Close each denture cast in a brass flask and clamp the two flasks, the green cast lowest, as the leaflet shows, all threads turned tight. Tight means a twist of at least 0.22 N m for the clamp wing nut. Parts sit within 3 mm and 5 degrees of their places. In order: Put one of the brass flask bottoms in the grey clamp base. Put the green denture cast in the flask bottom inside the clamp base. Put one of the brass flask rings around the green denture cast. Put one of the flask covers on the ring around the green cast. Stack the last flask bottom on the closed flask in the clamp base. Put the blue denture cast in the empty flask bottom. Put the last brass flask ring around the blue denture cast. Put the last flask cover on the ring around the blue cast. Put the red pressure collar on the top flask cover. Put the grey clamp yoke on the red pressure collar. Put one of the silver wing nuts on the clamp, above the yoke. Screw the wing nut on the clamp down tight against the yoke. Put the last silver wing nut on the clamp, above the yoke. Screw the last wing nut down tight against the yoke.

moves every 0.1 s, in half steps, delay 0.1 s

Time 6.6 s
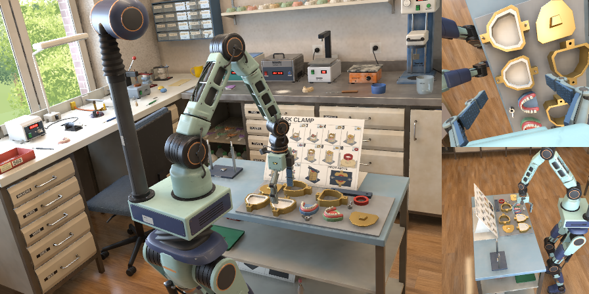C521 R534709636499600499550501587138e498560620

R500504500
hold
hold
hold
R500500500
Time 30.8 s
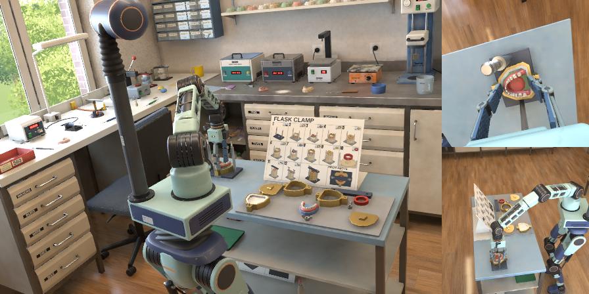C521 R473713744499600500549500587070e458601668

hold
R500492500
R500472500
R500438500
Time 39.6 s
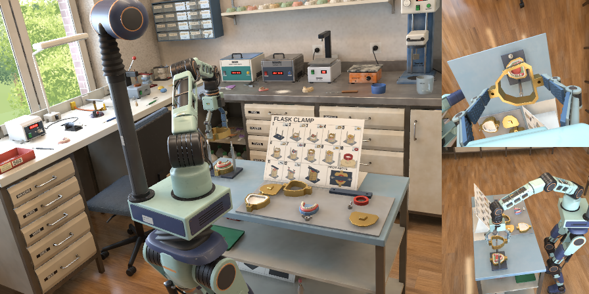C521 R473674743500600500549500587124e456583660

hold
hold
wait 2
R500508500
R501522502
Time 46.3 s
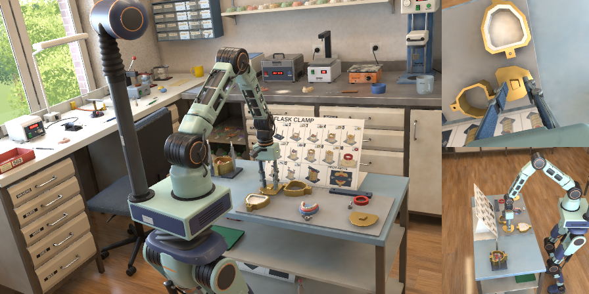C521 R524717680500600500412500547042e500574637

hold
R500500500500502500471
hold
hold
hold
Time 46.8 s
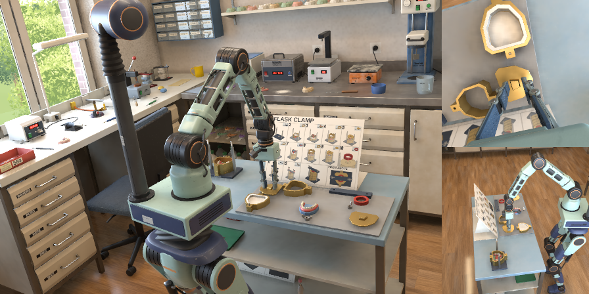C521 R524717680500600500412500548028e500574637

hold
hold
hold
hold
R492486510500496500500
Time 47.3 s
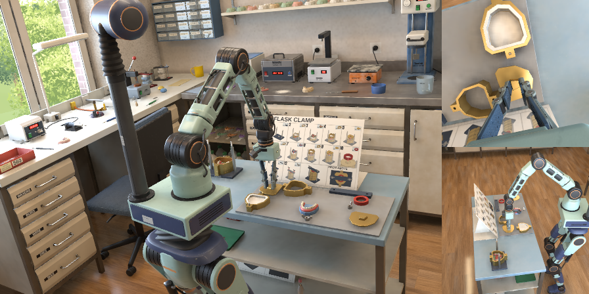C521 R524717680500600500412500548022e500574637

R483470522500492500500
R473448537502482499500
R466430545500468500500
R456416559500452500500
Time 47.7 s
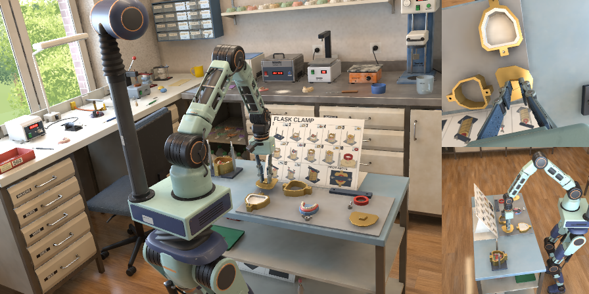C521 R520710686500600500408500539022e497571636

R445408569502440499500
R441408574502436499500
R439408578501434502500
R439414578501434502500
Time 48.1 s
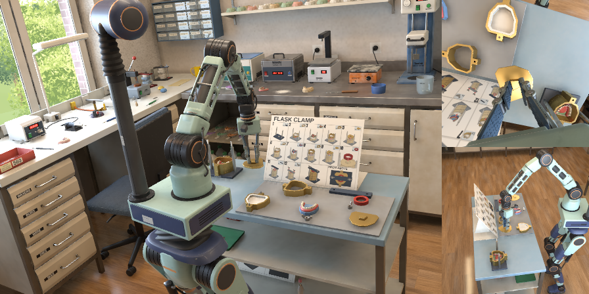C521 R508690701500600500400500495022e491565634

R436418581503434501500
R433426583502434499500
R430432590502432499500
R427446594503434501500
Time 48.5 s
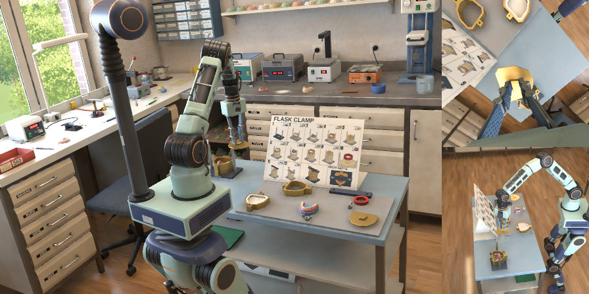C521 R494674719500600500415500447022e487566638

R426462595503438501500
R429484588503450501500
R441504577503466501500
R458512555503480501500
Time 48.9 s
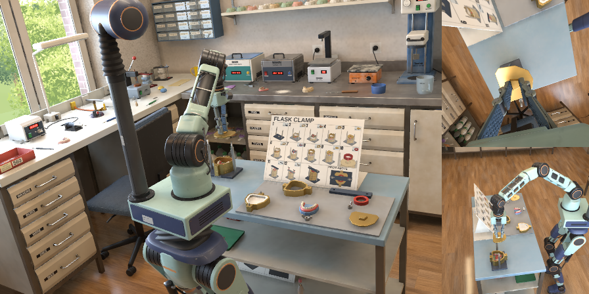C521 R478668738500600500444500417022e482577650

R474512534
R490506515503498501500
hold
hold
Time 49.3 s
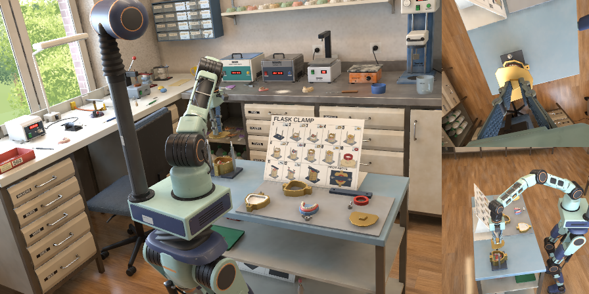C521 R473671745499600501450500413022e478585657

hold
hold
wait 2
R502508499
R503524498499500498500
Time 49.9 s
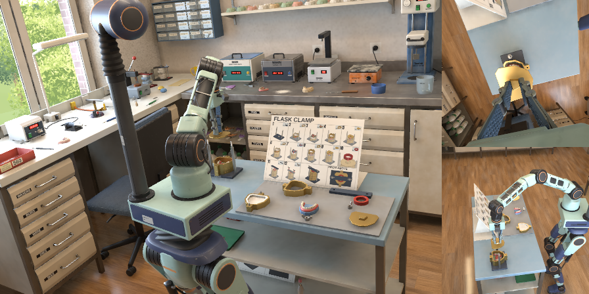C521 R473671744499600501450500413022e478585657

R502550496
R499570498e511528515
R499588498500502500500
R502590499
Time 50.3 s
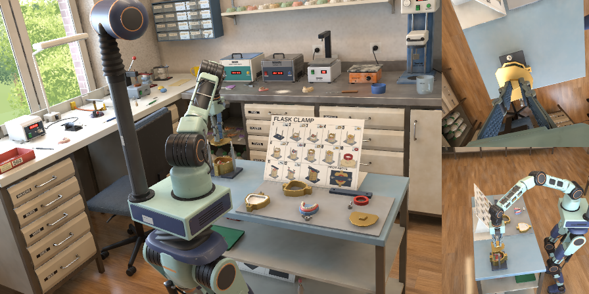C521 R473682744500600500450500413022e479589659

R502576499
R499558498
R499536498
R500522500
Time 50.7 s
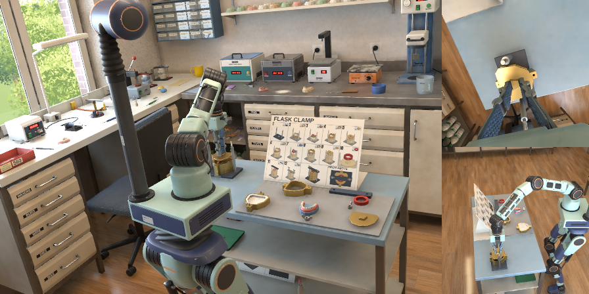C521 R474700744500600500449500414022e480596663

R500514500
R500512500
hold
R500504500
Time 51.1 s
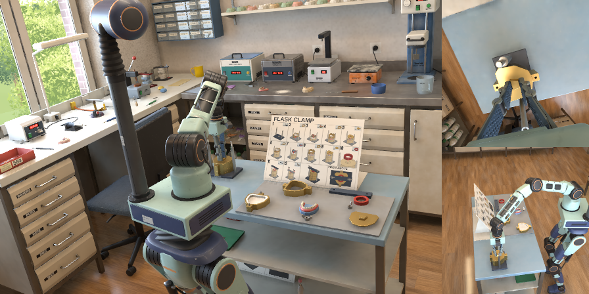C521 R474704744500600500449500414022e480599664

hold
hold
R500508500500500500512
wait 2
R499504498
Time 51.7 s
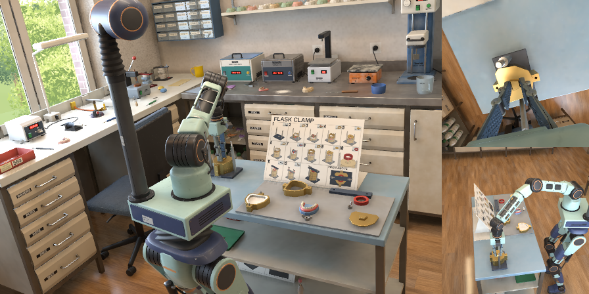C521 R474704744500600500449500414029e480599664

hold
hold
R499490498
R499472498
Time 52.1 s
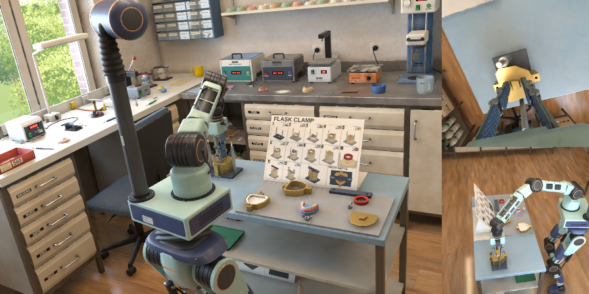C521 R474704744500600501449500414033e480599664

R500440500
R502416496
R507398484
R512396465500500500540
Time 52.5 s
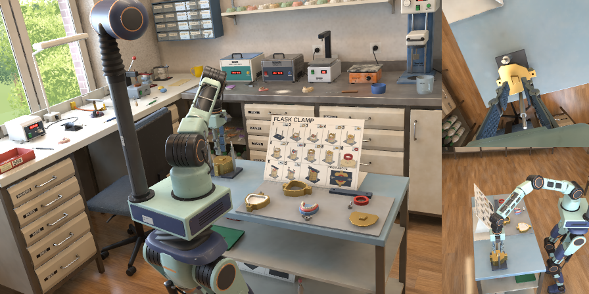C521 R474693744500600501449500414034e480593661

R520416439500500500540
R530442417498500501540
R537474397498500501540
R541496388497500499540
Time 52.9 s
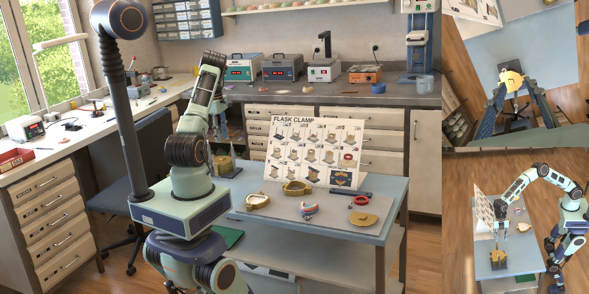C521 R478674732500600501450501414055e484575648

R544514381497500499540
R542526385498500501540
R542536385498500501540
R543538387498500501527e518470441
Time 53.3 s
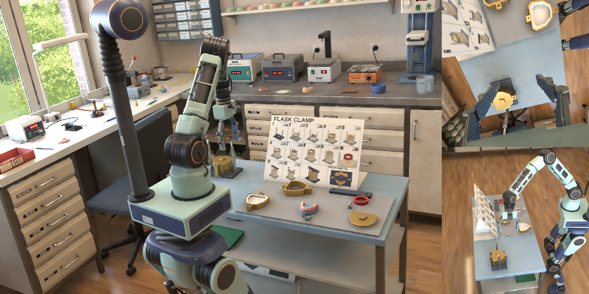C521 R487676707500600501450501414112e487561631

R540542391e518478448
R540548391
R537552393
R538556394497500499500
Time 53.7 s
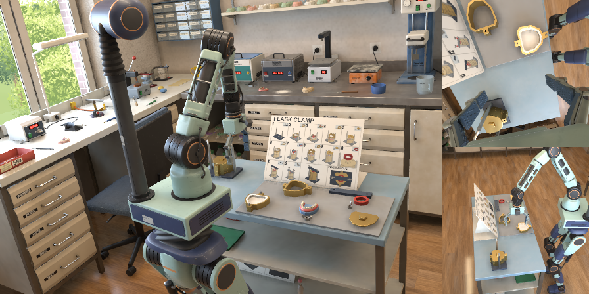C521 R496686683500600501450501414138e490555619

R537562402
R533572406
R526576427
R518574448
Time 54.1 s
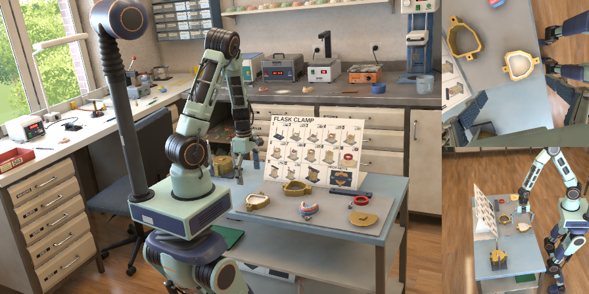C521 R504700661500600501450501413138e495556614

R511558471
R505538488
R501518497
hold
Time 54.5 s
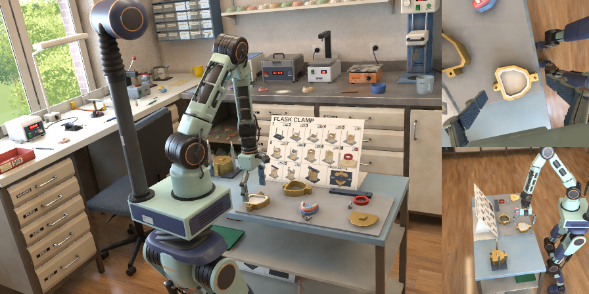C521 R507713653500600500450500414138e501561620

hold
hold
hold
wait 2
R500506500
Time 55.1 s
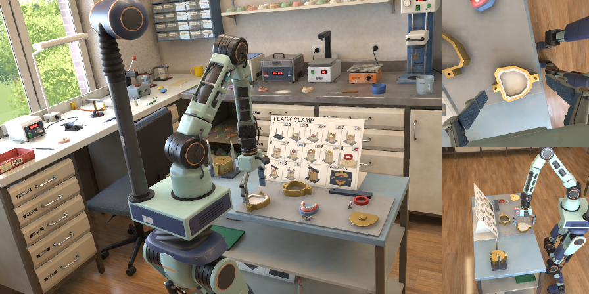C521 R507713654500600500450500414138e500562621

R500514500
R500524500
R501530502
R500528500
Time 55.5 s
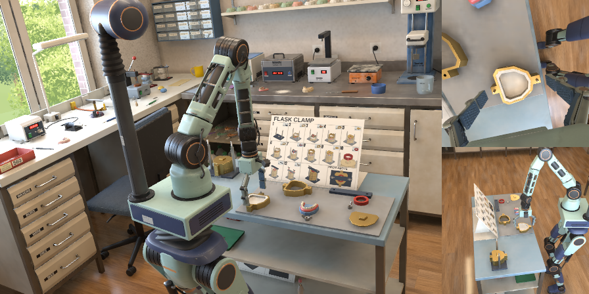C521 R507717654500600500450500414138e501564623

R501518502
R502508499500500500500
hold
hold
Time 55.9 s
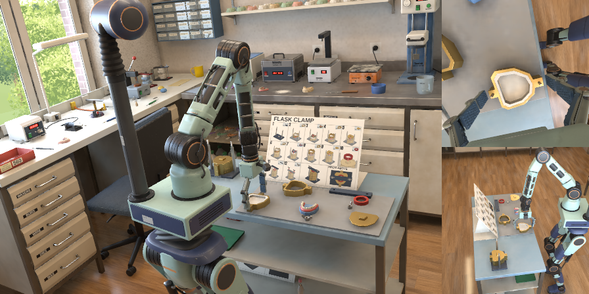C521 R507721654500600500450500414138e502567627

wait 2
R498500501500500500476
hold
R500500500
hold
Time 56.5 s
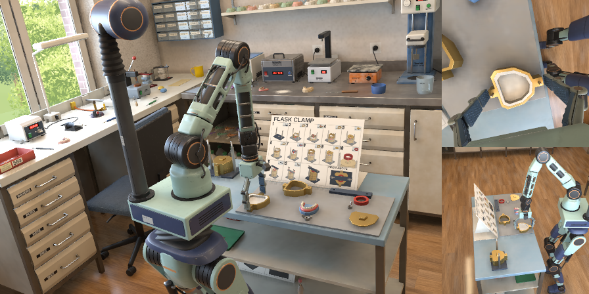C521 R507720654500600500450500413126e502567627

hold
hold
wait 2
R495488512
R491472528
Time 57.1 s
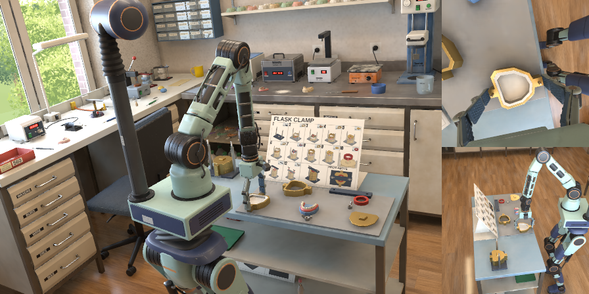C521 R507720654500600500450500414124e502567627

R483452547
R477434560
R472422574
R469416585
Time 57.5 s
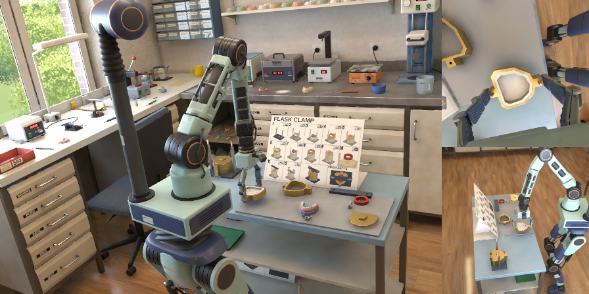C521 R503712663500600500450500414124e499563624

R467416594
R465420595
R463422596
R463424598
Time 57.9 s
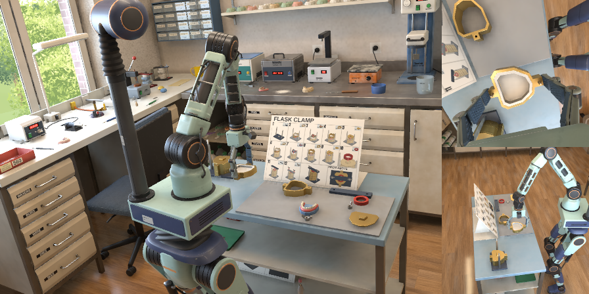C521 R496694682500600499450499414124e493559624

R464430600
R461434604
R461440607
R460448609503500498500
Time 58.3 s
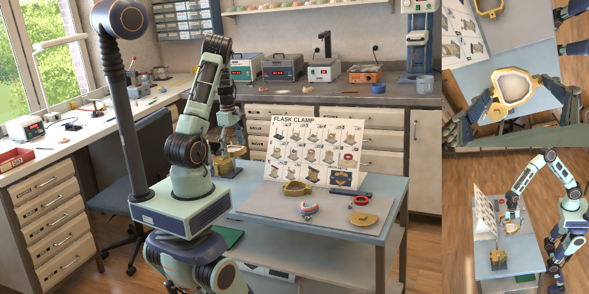C521 R488679704500600499450499414124e488561631

R458458615
R458472615
R462492608
R469508593
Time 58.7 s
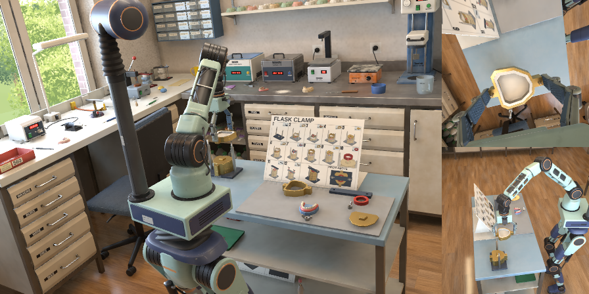C521 R479671728500600499450499414124e483572646

R477512567
R488508539
R497500518
R501496506
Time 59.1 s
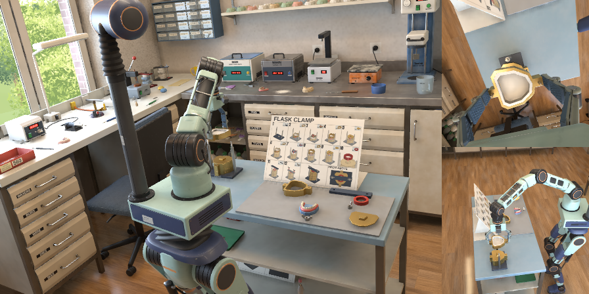C521 R473674743501600499450500414124e478585657

hold
hold
hold
hold
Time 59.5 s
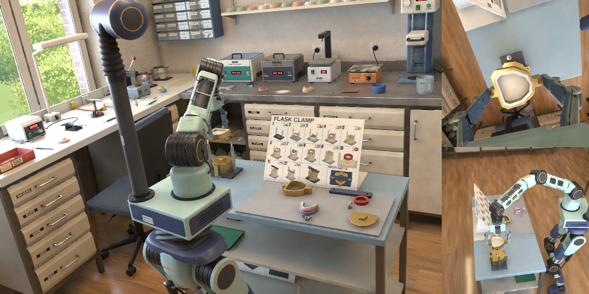C521 R473674744501600500450500414124e478585658

hold
R499506498
R499522498
R500548500
R500568500498500501500
R500582500
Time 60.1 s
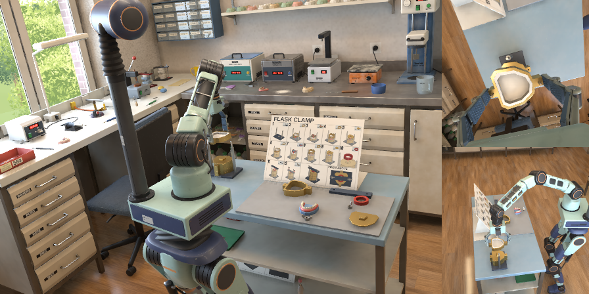C521 R473680744501600500450501414124e479587659

R500582500
R499566498
R499544498
R499526498
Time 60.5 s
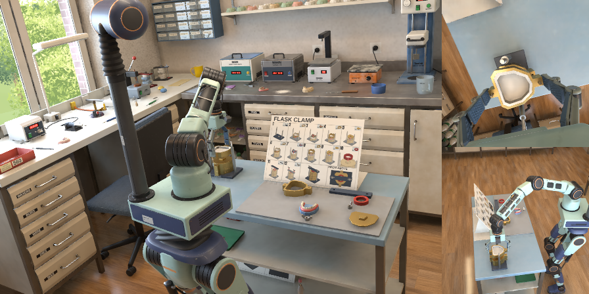C521 R473698744500600499450499414124e479596663

R500518500
R500514500
R500512500
hold
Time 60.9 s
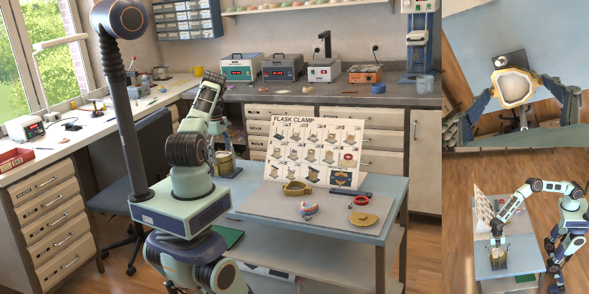C521 R473704744500600499450499414124e479599664

hold
R499504498500500500511
hold
hold
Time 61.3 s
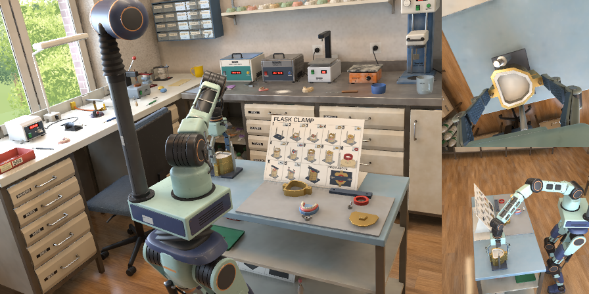C521 R473705744500600500450500414127e479599664

hold
hold
hold
R500486500
R500466500
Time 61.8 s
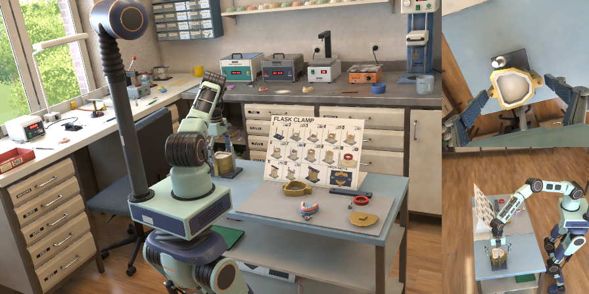C521 R473705744500600500450500414135e479599664

R500432500
R502406496500502500500
R513390483500506500500
R527394463500508500460
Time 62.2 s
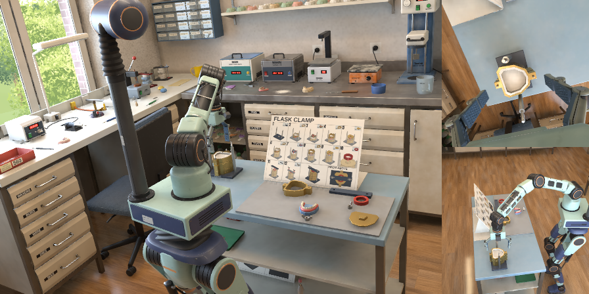C521 R473689743500600500449500414135e479592661

R547416438498514501460e531422438
R562440415498520501460e539422424
R572472402498524501460
R575494395498524501500
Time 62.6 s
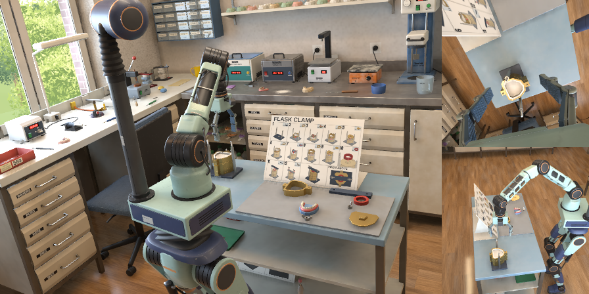C521 R485672728500600501439501421110e485574647

R576510393498524501500
R575520395498526501500
R577528394497526499500
R576532397497524499500
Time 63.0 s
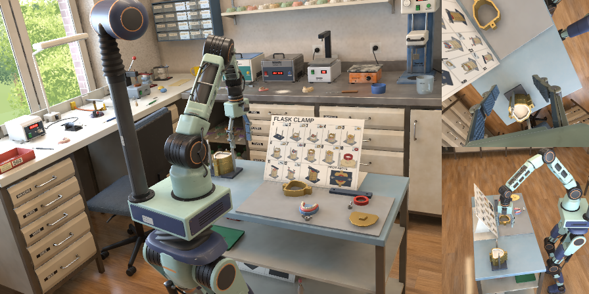C521 R501675705500600501425500434089e490562631

R575534398498524501500
R575536398498526501500
R575538398500526500500
R571538400499524498500
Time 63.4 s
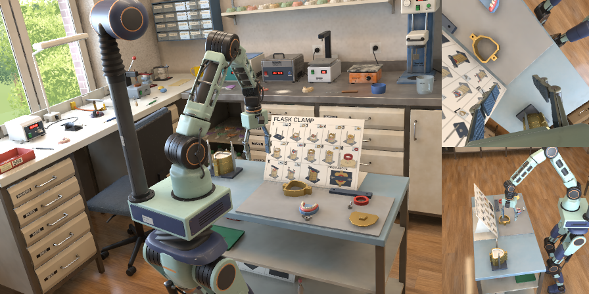C521 R518683683500600500414500450089e494558619

R571540400499524498500
R571544400498526501500
R573546399498526501500
R572548402499524498500
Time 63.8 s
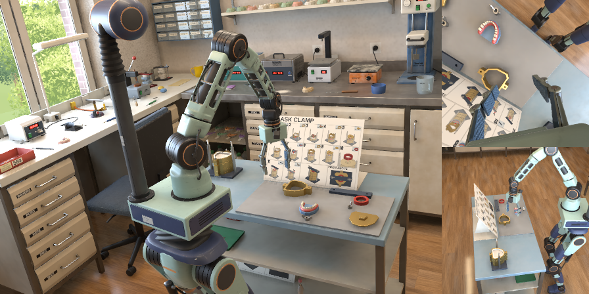C521 R534692661499600500406500467089e500557612

R571550403499524498500
R571550403500522500500
R564548411500516500500
R555542424499510498500
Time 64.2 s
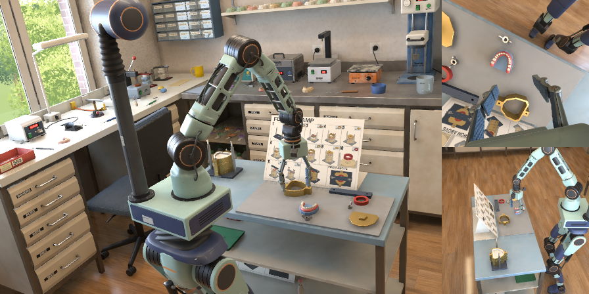C521 R549703640499600501401499483089e510561605

R540532446
R525520467499502498500
R511510484
hold
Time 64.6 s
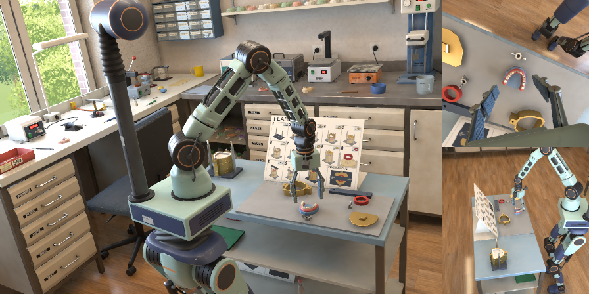C521 R557709629500600500401500487089e517566600

hold
hold
hold
hold
hold
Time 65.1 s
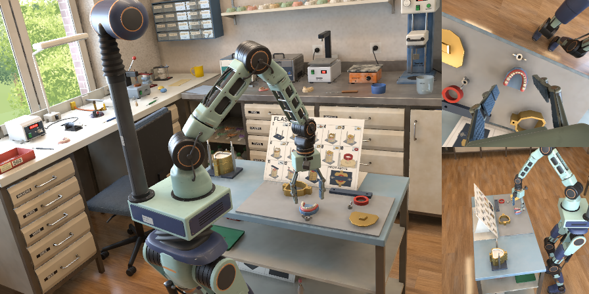C521 R557709629500600500401500487089e517566600

R500506500
R499516503
R499528503
R501536502
R503532501
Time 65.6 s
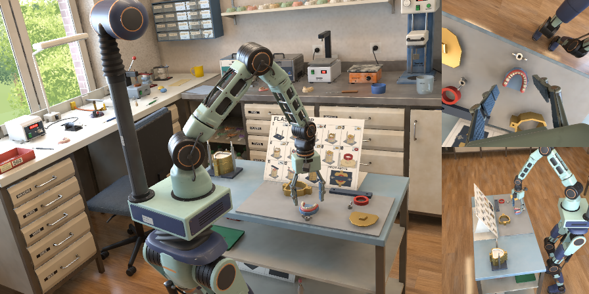C521 R557713629500600500401500487089e519569601

R500522500
R500510500
hold
hold
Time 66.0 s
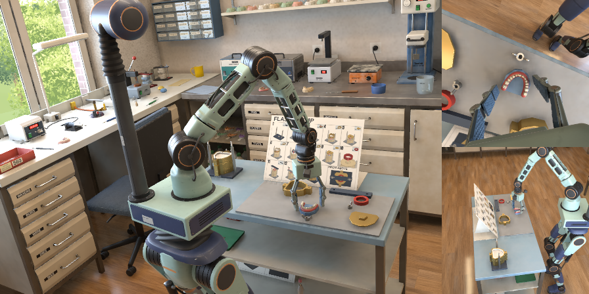C521 R557718629500600500401500487089e521572602

hold
R500500500500500500475
hold
hold
hold
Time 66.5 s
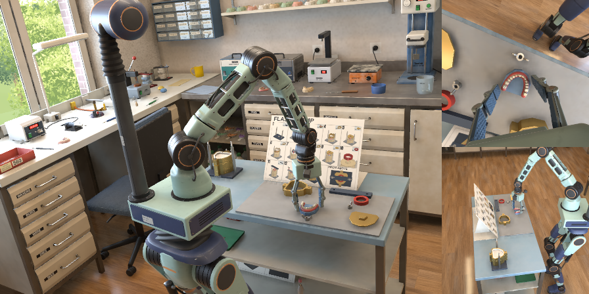C521 R557718629500600500401500487078e521572603

hold
hold
hold
hold
R490490511
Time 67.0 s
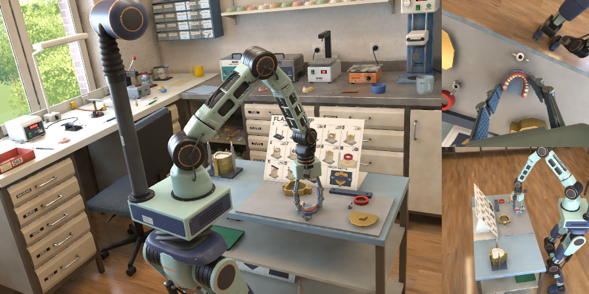C521 R557718629500600500401500487073e521572603

R478478522
R463462536
R448450549
R435440563
